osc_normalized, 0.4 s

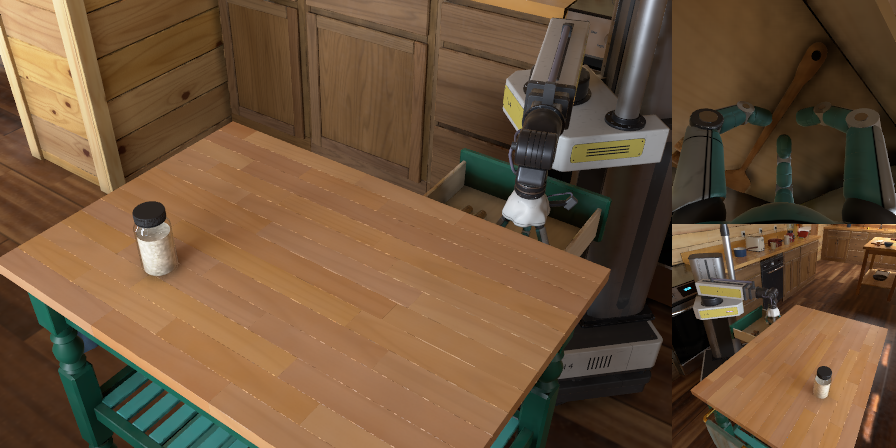R 272 419 797, 0 0 -100, 55 84 0, 30, tips 0 -23 133, 20 12 133, -20 12 133. Camera 799 1568 1791, -10 -79 -60, -99 14 -2

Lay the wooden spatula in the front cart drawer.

[0.000, 0.002, 0.253, 0.000, 0.000, 0.000, 0.58, 0.000, 0.000, 0.000, 0.000, 0.000, 0.000, 0.000, 0.000, 0.000]
